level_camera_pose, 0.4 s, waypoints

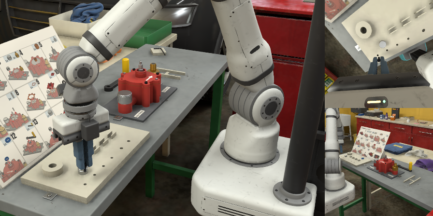R -166 502 749, -1 100 -1, 76 1 65, 9. Camera 558, 1 44 90, 100 -1 0
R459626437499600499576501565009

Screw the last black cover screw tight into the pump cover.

R460616456499600499528501596000
